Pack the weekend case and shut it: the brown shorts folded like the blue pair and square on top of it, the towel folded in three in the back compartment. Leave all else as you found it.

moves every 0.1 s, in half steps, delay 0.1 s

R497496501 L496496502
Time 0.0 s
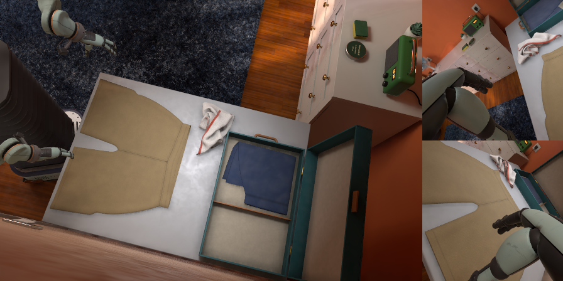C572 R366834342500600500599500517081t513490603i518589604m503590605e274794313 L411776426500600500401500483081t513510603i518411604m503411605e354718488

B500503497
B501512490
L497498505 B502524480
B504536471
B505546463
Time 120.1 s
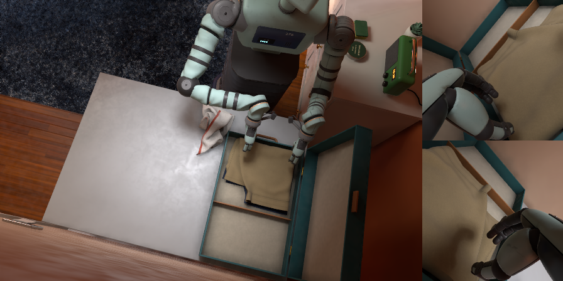C572 R558839364500600499474499403040t513513605i518566606m504566605e487801412 L606839352500600499526501597041t513488604i518434605m504434605e638835427

R495468501e553466497 L496466502e528456515
R496466502e554466496 L496466502e529456513
R497464501e556468497 L496466502e528456512
R496466500e556468497 L496466502e528456512
R496466500e556468497 L497464501e526456511
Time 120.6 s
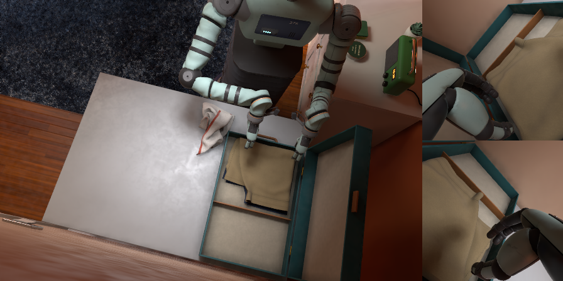C572 R559829364500600499474499403040t513513605i518566606m504566605e488794416 L606829352499600499526501597041t513488604i518434605m504434605e638825429

R496464500e559470496 L496464502e526456511
R495464501e559474499 L496464502e526456511
R496466502e561476500 L497466501e527456509
R496472502e563480501 L496470502e528458512
R496480500e566484503 L496478502e528460515
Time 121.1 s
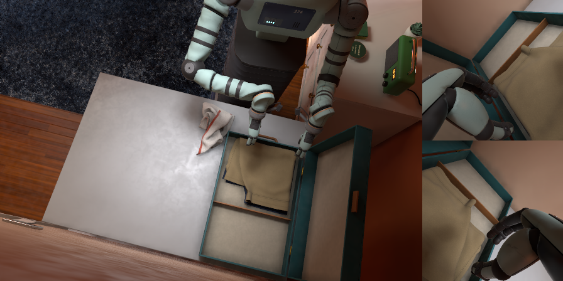C572 R558818364500600499474499403040t513513605i518566606m504566605e491787421 L606818352499600499526501597041t513488604i518434605m504434605e637813430

R496490500e566498503 L496490502503500499500e528474512
R497500501501500498500e564510495 Le525492508
hold
hold
hold
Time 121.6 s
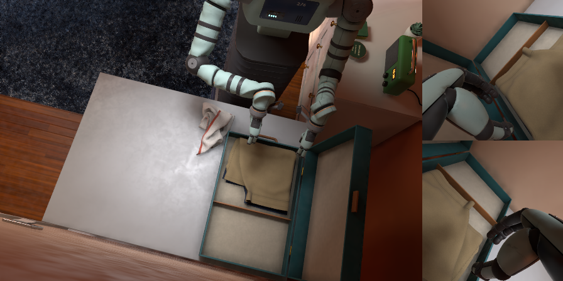C572 R559815364500600500474500403040t513513605i518566606m504566605e494787426 L606815352500600500526500597041t513488604i518434605m504434605e636807432

hold
B498498499
B493493497
B485485494
B476477490
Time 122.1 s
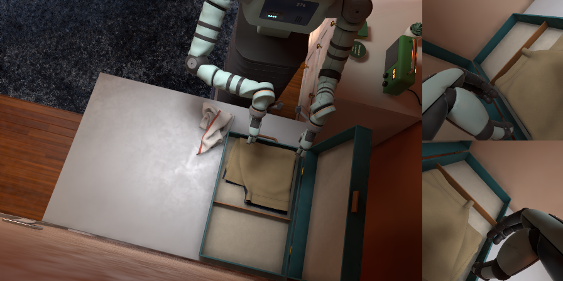C572 R557816365500600500474500403040t513513605i518566606m504566605e490787431 L604816354499600500526500597041t513488604i518434605m504434605e632807435

R487498511 B468469487
B462463485
B458460484
B455458482
B454456481
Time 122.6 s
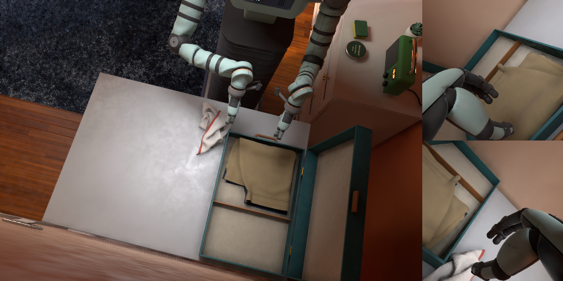C572 R535815387501600500469500405040t513513605i518566606m504566605e474787453 L582815373500600500531500595041t513488604i518434605m504434605e616807451

B456457482
B459457485
B463457485
B468467487
B475478490
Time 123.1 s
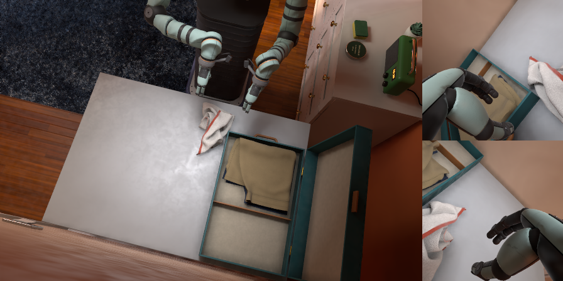C572 R504815420502600499462500407040t513513605i518566606m504566605e456787487 L550814403501600499538500593041t513488604i518434605m504434605e596807479

B484487493
B493496497
hold
hold
hold
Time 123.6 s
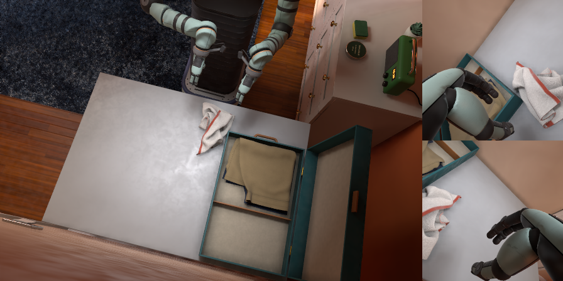C572 R502815426500600500461500408040t513513605i518566606m504566605e453787493 L548815408500600500539500592041t513488604i518434605m504434605e593807483

hold
hold
hold
hold
hold
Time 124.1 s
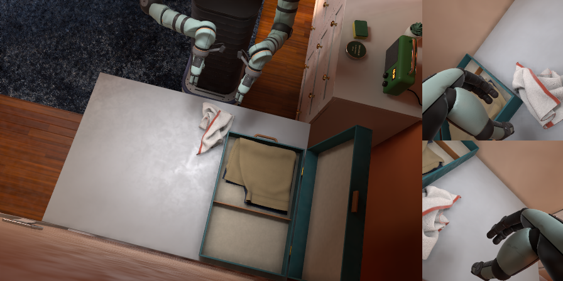C572 R502815426501600500461500408040t513513605i518566606m504566605e453787494 L547815408500600500539500592041t513488604i518434605m504434605e593807483

hold
hold
B502495506
B506486518
B510475532
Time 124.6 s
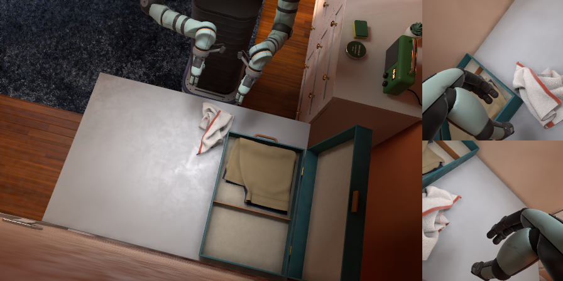C572 R503815425500600500462500408040t513513605i518566606m504566605e453787493 L548815408500600500538500592041t513488604i518434605m504434605e593807483

B515465544
B520456555
B523450564
B525447569
B526445572
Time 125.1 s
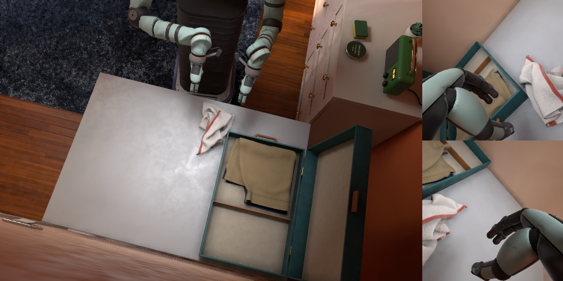C572 R501815416501600500479500402040t513513605i518566606m504566605e440787474 L549815407500600500521500598041t513488604i518434605m504434605e580807489

B526446570
B524449565
B521455558
B517463549
B512471537
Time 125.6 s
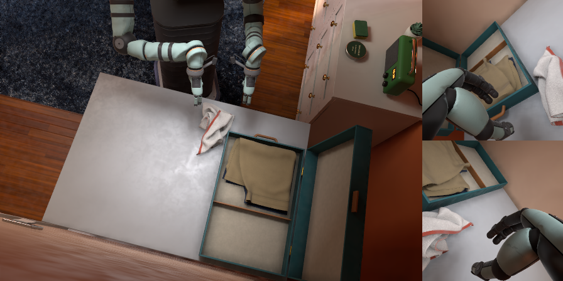C572 R503815403501600500505500400040t513513605i518566606m504566605e430787443 L552815407500600500495500600041t513488604i518434605m504434605e561807494

B507482522
B503493508
hold
hold
hold
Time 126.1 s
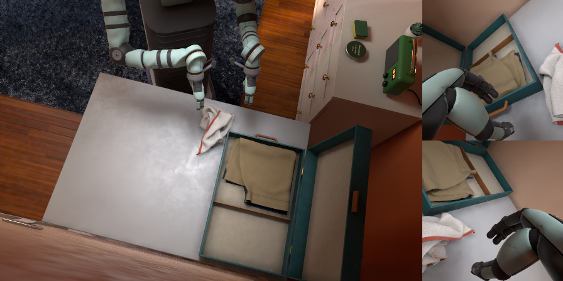C572 R505815400501600500512500401040t513513605i518566606m504566605e429787434 L553815407500600500488500599041t513488604i518434605m504434605e555808495

hold
hold
R497508501e506516509 L497508501
R501520503e517552527 L499522502e491518492
R502536504e526582542 L501538503e483538490
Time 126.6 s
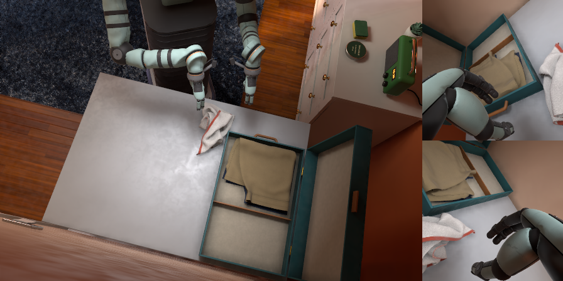C572 R505816400501600500512500401040t513513605i518566606m504566605e429789435 L553816407500600500488500599041t513488604i518434605m504434605e555808495

R501550503500500500500e533594550 L501548503e483548490
R500558500e537594555 L500556500e486550492
R498550499e538582549 L498550499500500500500e487546490
R497542501e538572544 L497540501e487544487
R498540503e544568550 L499536502e483544485
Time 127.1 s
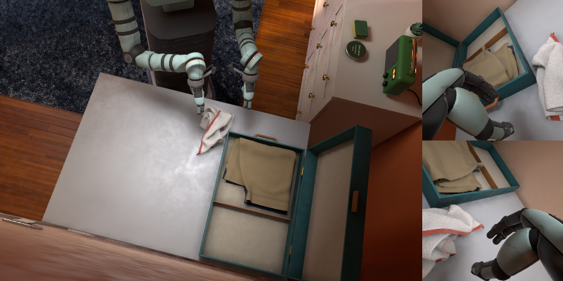C572 R505829400501600501512501401040t513513605i518566606m504566605e437813449 L553829407499600501488499599041t513488604i518434605m504434605e552821495

R499532502e556564555 L499532502e480544483
R501518503e565550558 L499520502e476538478
Re554522547 L499506502e480516483
R499500502 Le489500491
hold
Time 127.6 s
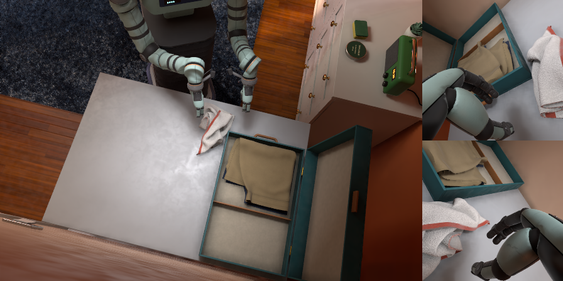C572 R505835400501600501512501401040t513513605i518566606m504566605e450828463 L554835407499600500488500599041t513488604i518434605m504434605e547831492

hold
hold
R500504493498496499500t500496500i500504500m500504500 L492506505497498498500t500496500i500504500m500504500e503500502
R502504485498492499500t500490500i500510500m500510500 L486508508494494499500i500503500m500502500e508504514
R503502480500486500500e483488459 L481510512492492498500t501485498i500509499m500505499e506508520
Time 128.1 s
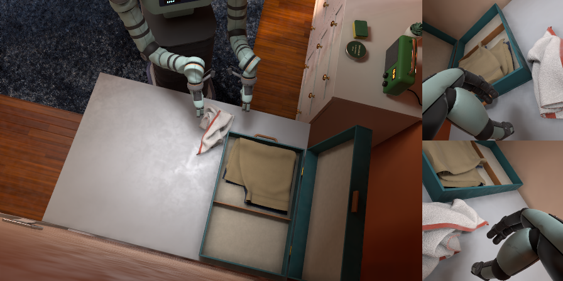C572 R505835399501600500514500401043t512512605i518567606m504568605e449827462 L552835408500600499487501599037t513486604i518436605m504436605e547832495

R501502475500482500500e471486445 L477512514489490495500t500498500i500501500m500502500e505510526
R500504469500480500500e465482441 L473514514486488496500t501491499i500507499m500505499e509510531
R501504468500478500500e462476439 L472514516484486495500t499505501i500497501m500500501e515506533
R502504466498478499500e462470439 L471514517484486495500i500498500m500499500e518504532
R502504466498478499500e464466440 L468516518485486498500e517504527
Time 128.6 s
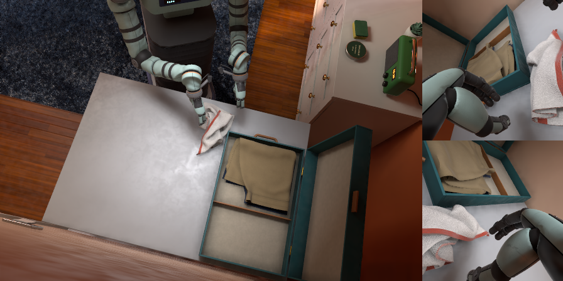C572 R506836392500600500530500405060t513503605i518575606m503576605e441823450 L547838410505599488477513596024t513478604i518442605m504440605e550834503

R502504466501476498500e467464443 L468516518485486498500e514504523
R502504466501476498500e477466453 L469516516484486495500t500501500e512502519
R502504466501476498500 L470518515484486495500e510500515
R503506464500476500500 L470520515484486495500e505500510
R505508465498476499500 L469524512484488495500e495504509
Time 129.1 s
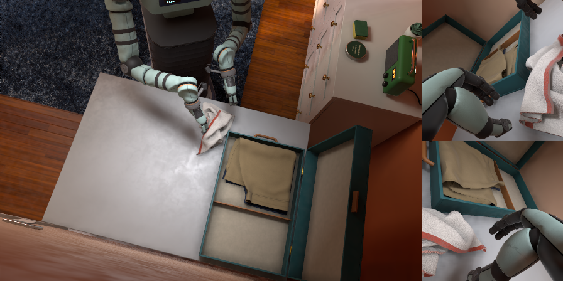C572 R507836382500600500550500414060t513503605i518575606m503576605e433815437 L538841414511596474465528589032t512483605i518439605m504438605e554835510

R504510467498478499500 L470528507485488493500e484504507
R503518469501478498500 L469530505485488491500e487502499
R503524469501476498500 L469530505485488491500e492500493
R503532472498478499500 L470532503486488492500e485502493
R503536472498478499500 L473530502485488493500
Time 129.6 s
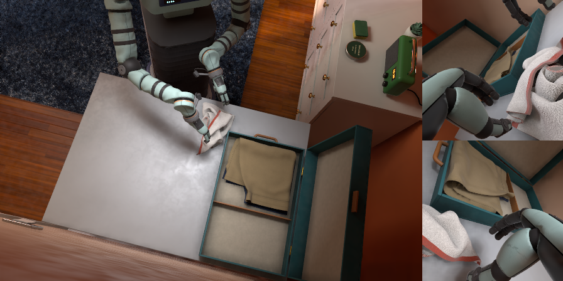C572 R508840372500600500569500427060t513503605i518575606m503576605e432809431 L530848416522590462457544579032t512483604i518439605m504438605e552836512

R503536476498480499500 L475528503485490493500
R503532480498482499500 L476524504488490493500
R503528483500486500500 L479520504490492494500
R501522487500490500500 L485518502493496496500
R501514494 L492512502497498498500
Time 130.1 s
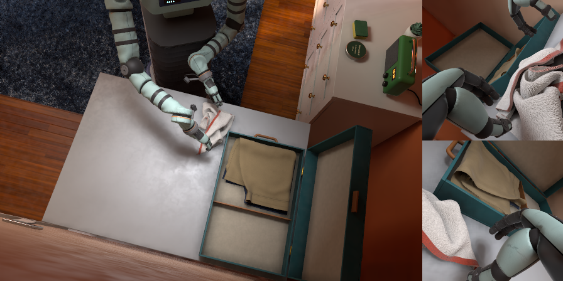C572 R509849365500600500580500441060t513503605i518575606m503576605e436805428 L524855416532583454453556568032t512483604i518439605m504438605e545836512

hold
hold
hold
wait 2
R502502501 L502502501
R503500502 L503502502
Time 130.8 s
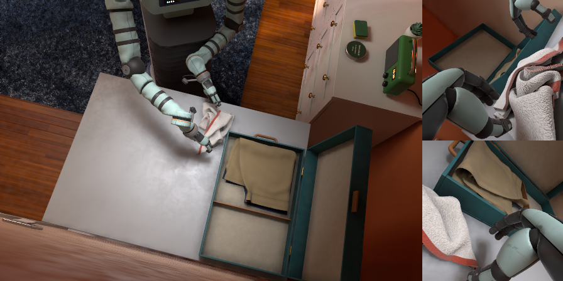C572 R509851364501600500582499442060t513503605i518575606m503576605e438804428 L523856416533582453453558567032t512483604i518439605m504438605e544836512

R502500504
R501500503500498500500
hold
hold
R500508500 L501504498t500504500i500496500m500496500
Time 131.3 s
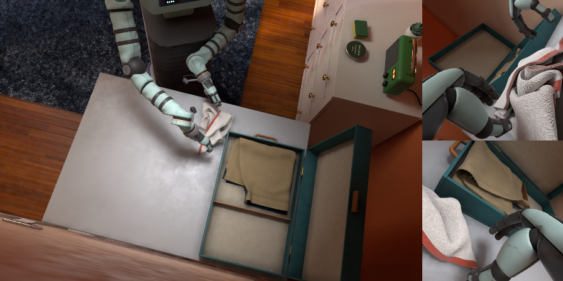C572 R510850364501600500582500443060t513503605i518575606m503576605e438804428 L523856416533582453453558567032t512483604i518439605m504438605e544836512

R500514500 L506506494
R500516500 L508508491
R499520497 L508510491
R499522497 L509512489499500502500
R499524497 L510512487
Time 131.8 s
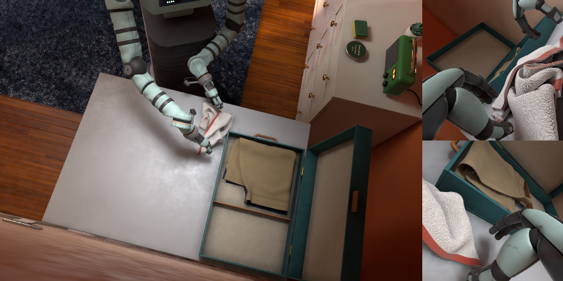C572 R509855364501600500582500443060t513503605i518575606m503576605e439804428 L525858414533582453453558567039t512487604i518435605m504434605e545836510

R499526497499502502500 L511510486
R498528499 L511508486
R500528500 L511506486
R501524498 L512504484
R501522498 L511502486
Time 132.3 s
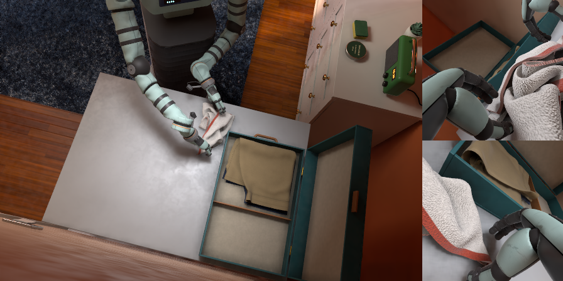C572 R509862363500600500582500442060t513503605i518575606m503576605e442804429 L529860409533582453453558567040t512487604i518435605m504434605e546836507

R500522500 L509502489
R499518502 L506502490e509496485
R499514502 L505502491
R500508500
L500502500
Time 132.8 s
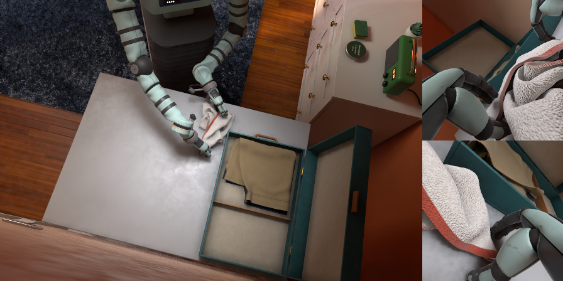C572 R509866363500600500582500442060t513503605i518575606m503576605e445803430 L531860406533582453453557567040t512487604i518435605m504434605e548835504

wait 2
Rt500501500i500501500 Lt501497500i500501500
Rt500508500i500495500m500497500 Lt501491499i500504500m500502500
Rt500501500i500499500m500498500 Lt500497500i500501500m500501500
Rt500505500i500497500m500498500 Lt500492499i500505500m500503500
Rt501517498i500489499m500493499 Lt500503500i500499500m500501500
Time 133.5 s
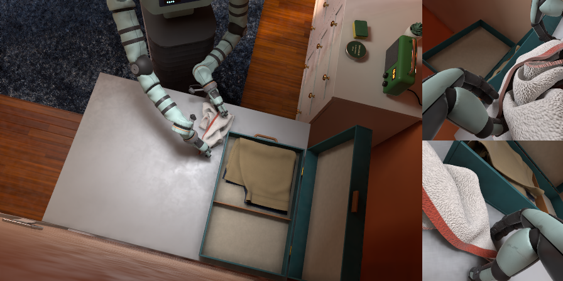C572 R509866363500600500582500442054t513507605i518573606m504574605e446803429 L531860406533582453453557567033t513482604i518437605m504436605e548835504

Rt500502500i500498500m500499500
Rt501511499i500492500m500494500 Lt500502500i500500501
Rt500494500i500502500m500499500 Lt500495500i500504500m500501500
Rt500499500i500498500m500495500 Lt500499500i500502500m500502500
Lt500497500i500504499
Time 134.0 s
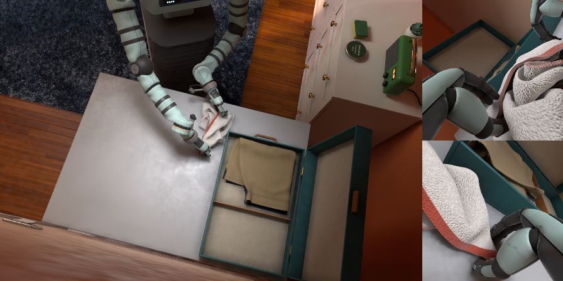C572 R509866363500600500582500442040t513515604i518566605m504569605e446803429 L531860406533582453453557567030t513480604i518439605m504437605e548835504

Lt501487497i500510498m500506499
Lt500501500i500501500m500501500
Lt500491498i500505499m500503499
Lt499507502i500496501m500500501
Ri500499500 Lt500504501i500498501m500499501
Rt500508499i500494499m500497499 Lt500495499i500504499m500502500
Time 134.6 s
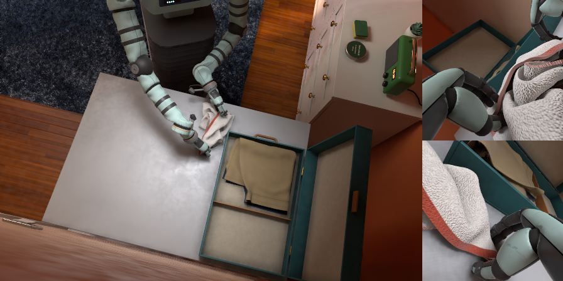C572 R509866363500600500582500442040t513513604i518566605m504566605e446803429 L531860406533582453453557567023t513477604i518443605m504441605e548835504

Rt500502500i500498500m500498500 Lt502483495i499512497m500506498
Rt500507499i500495499m500497499 Lt502481494i499513496m500507498
Rt501515497i500490498m500494499 Lt501490497i500507498
Rt501516496i500489498m500494499 Lt500499500i500501500m500502500
Rt502522493i500485496m500491498 Lt500499500i500502500
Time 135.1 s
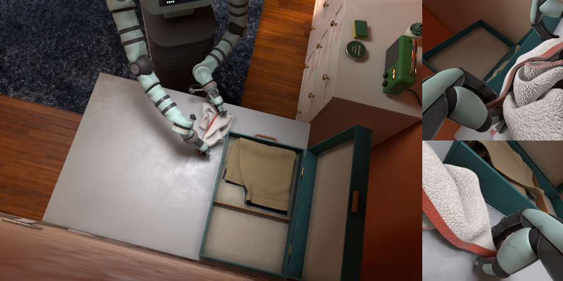C572 R509866363500600500582500442022t513525603i518557604m504561604e446803429 L531860406533582453453558567003t514465601i517452603m504447603e548835504

Rt502518493i500487496m500491498 Lt500499500
Rt502517493i499487496m500491498 Lt501493498i500507499m500503500
Rt501513495m500493499 Lt501489496i500509497m500504499
Rt501515493i499486495m500495499 Lt502481491i500514494m500507498
Rt502516492i500485494m500495499 Lt502480490i499515493m500507497
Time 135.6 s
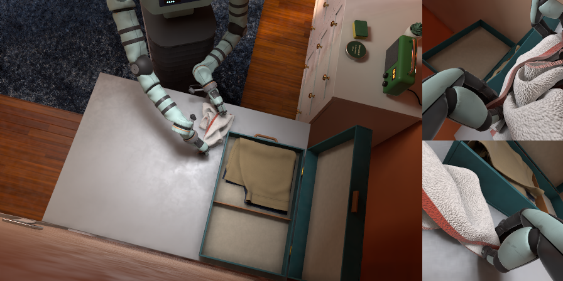C572 R509866363500600500582500442000t514537600i517550603m504549602e446803429 L531860406533582453453557567000t514464601i518452604m504451603e548835504

Rt502518491i500483493m500494498 Lt502479489i499516492m500506498
Li498517492
Rt502518491i499482493m500495499 Lt504480489i501518492m500505498
Rt502519491m501494499
Rt502519490i498481492m501494498 Lt503480489
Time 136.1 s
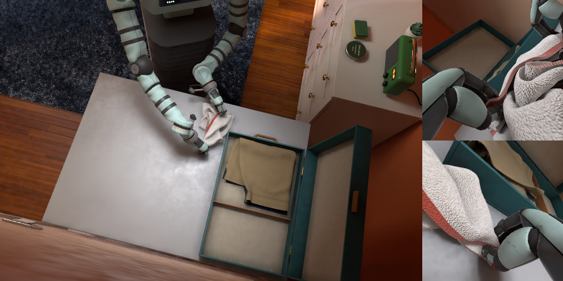C572 R509866363500600500582500442000t515537601i519549604m503547603e446803429 L531860406533582453453557567000t514462601i519453604m503454602e548835504

Rt502520490i497481492m501493498 Lt502479489i497518492
Rm500493497 Lm501505499
Rt501521489 Li497519491
Ri498480491m500493497 Lt503478488i498520491m501505498
Rt503522488i499479490 Lm500506498
hold
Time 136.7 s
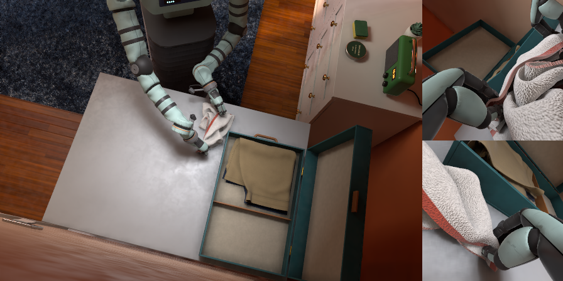C572 R509866363500600500582500442000t513538601i518549605m504546604e446803429 L531860406533582453453557567000t513462602i518452605m504455603e548835504

Lt503477487i498521490
Lm501505497
hold
Lt503476487m501506497
R499498502 L500498500
R499488502 L500492500502500501500
R497480501 L499484502
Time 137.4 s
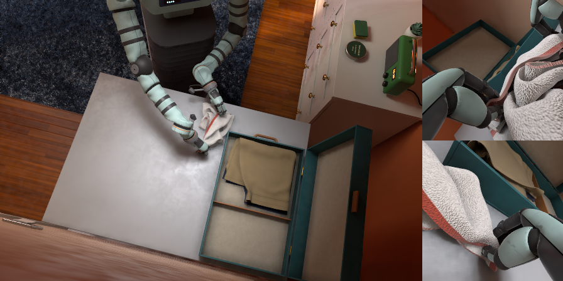C572 R509866363500600500582500442000t514538601i518549605m504546604e445803429 L531860406533582453453557567000t514462602i519453605m503456603e548835504

R497474501 L496480502502500501500i497521490
R497468501 L497476501503500502500t503476486
R496464500501498498500 L497474501
R495462501 L496472500502500501500t503475486i498522489
R492460502 L497470501503500502500
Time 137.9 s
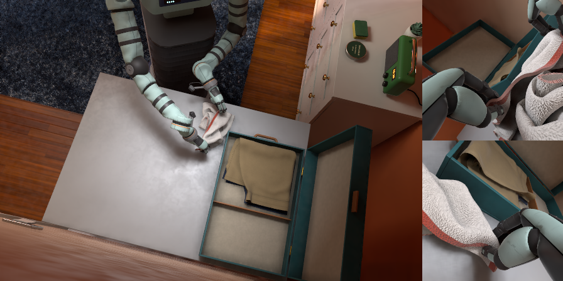C572 R509858363500600500582500443000t514538601i518549605m504546604e441804428 L530853406531584455452555568000t513462602i518453605m503456603e547835504

R490462505500502500500 L496472502503500502500i498522489
R484464507500504500500 L495472501503500502500
R480466506500506500500 L493470500505500503500m501507497e490496485
R477468507500506500500 L492470502507500504500e489496484
R476470509502506501500 L492470502507500504500
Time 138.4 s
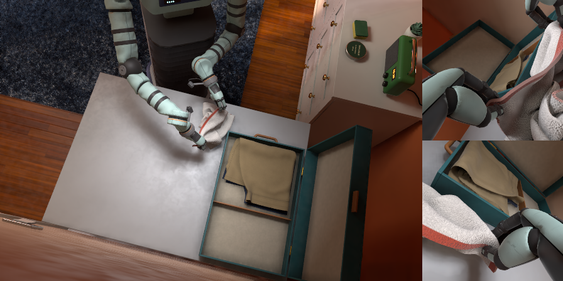C572 R505847363500600500580500441000t514538601i518549605m504546604e433805428 L529845406529586458451551571000t513462602i518453606m503456604e545835503

R473470509502506501500 L493470500507502504500m500507496
R473468509500506500500m500492496 L493470500507502504500
R475468510500508500500 L492470502509502505500
R475468510500508500500 L492470502509500505500
R475470510500506500500 L492472502507500504500e481492477
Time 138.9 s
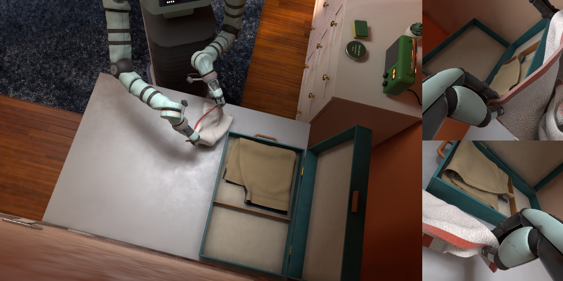C572 R498838366500600500576500435000t513538601i518549605m503546604e425806428 L526836406524590465450543575000t513462603i518453606m503456604e540834500

R473470509500506500500 L492470502507502504500e493490473
R475470510502506501500 L492470502507502504500e496490467
R477470512502508501500 L495472501509502505500e496488467
R477468514500510500500 L496470500509504505500e499486467
R478468517498510499500 L496468500507506504500e502486466
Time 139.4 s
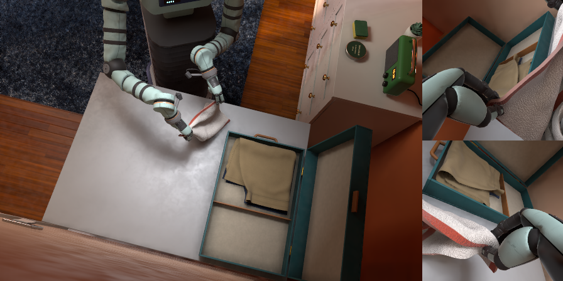C572 R490829368500600500572500430000t513538601i518549605m503546604e418806428 L524828406520594471449535579000t513462603i518453606m503456604e538832494

R480470518498512499500e475490494 L499470502507508504500e504486467
R481468519498512499500i499479490 L500470500507508504500e504484467
R482468522498512499500 L501470498507508504500e503482464
R481470524499514497500 L501470498510508503500e500482465
R482470522498514499500 L501470498510508503500e499480464
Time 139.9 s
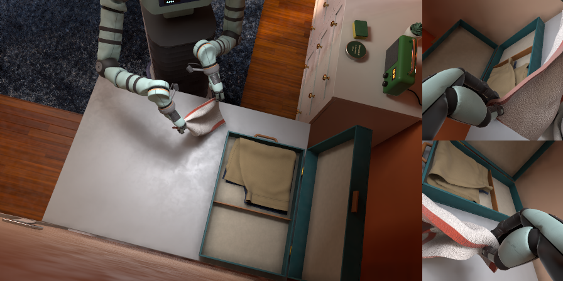C572 R485820373501600498564497423000t513538601i517549605m503546604e411805429 L523819406514596477454527584000t513462603i518453606m503456604e540828486

R482468522498514499500 L501468498507508504500e497480466
R482470522498514499500 L501470498507508504500e495480466
R482470522498514499500i499479490 L501470498507508504500i498522489e493478465
R482470522498514499500 L501470498508508502500e492478467
R482470522498512499500 L501470498508510502500e489476468
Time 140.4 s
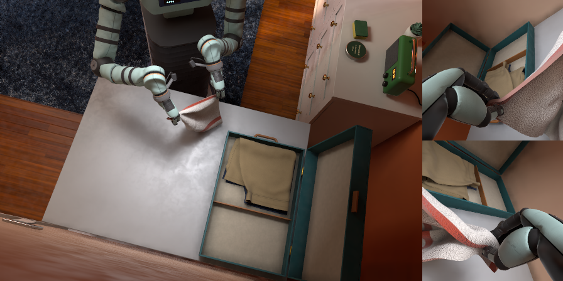C572 R479811379503600495552495415000t513538601i517549605m503546604e407804429 L523810405508598483460519590000t513462603i518453605m503456604e541824478

R480470521498512499500 L501470498507510504500e489476468
R483472520498514499500 L500474500507508504500e485478470
R486476519498512499500 L500476500507506504500e479478473
R488478516498510499500 L503478499505506503500e480478476
R490482513498508499500 L502484501504504500500e484482481
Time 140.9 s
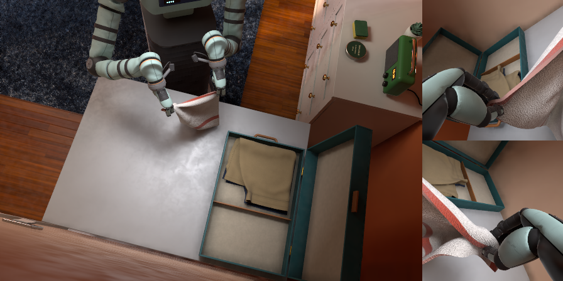C572 R474802384504600493541492409000t513537601i518549605m503546604e403802428 L523802404504599490467511594000t513462603i518453606m503456604e538819471

R494488510 L502490501503502499500e488486486
hold
hold
hold
hold
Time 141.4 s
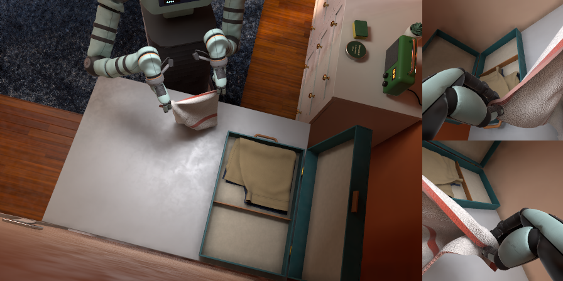C572 R473799385504600492538491408000t513537601i518549605m503546604e402800428 L523799404503600492469508595000t513462603i518453605m503456604e537817469

hold
hold
hold
hold
hold
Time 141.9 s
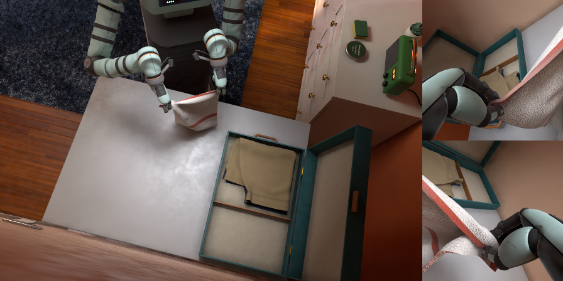C572 R473799385504600492538491408000t513537601i518549605m503546604e402800428 L523799404504600492469508595000t513462603i518453605m503456604e537817469

hold
hold
hold
hold
hold
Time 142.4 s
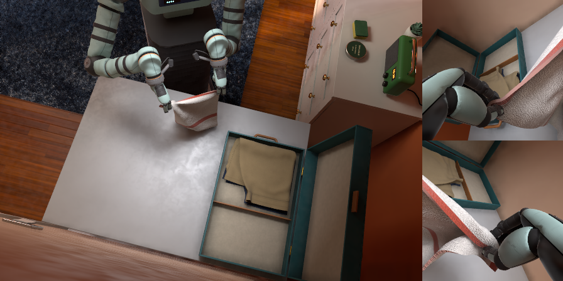C572 R473799385504600492538491408000t513537601i518549605m503546604e402800428 L523799404504600492469508595000t513462603i518453605m503456604e537817469

hold
hold
hold
R501500503 L501500503
R501492503e494472491 L501492503e506482490
R501480503e485448491 L501480503e522466490
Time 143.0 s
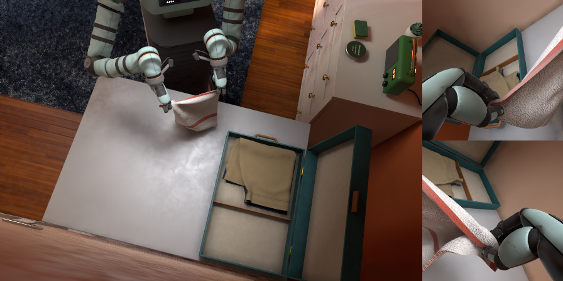C572 R473799386504600492538491408000t513537601i518549605m503546604e402800428 L523799404503600492469508595000t513462603i518453605m503456604e537817469

R500468504e484432495 L502468504e530450493
R500458504e486424496 L501460505e524442496
R501450503e489420495 L501452505499500502500e507440497
R501448503e491420495 L502450504e495442497
R499456502e492430498 L502456501e499444497
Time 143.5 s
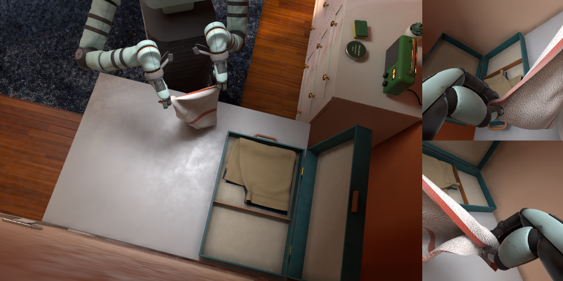C572 R473787386504600492538491408000t513537601i518549605m503546604e397779427 L523787404503600492469509595000t513462603i518453605m503456604e542802469

R500462500e496440500 L502462501e504446498
R502466501e497444501 L502466501e507450500
R501466503e497444501 L502466501e510448499
R501462503e497442501 L503464502e514446497
R501464503e497444501 L502464504e518444497
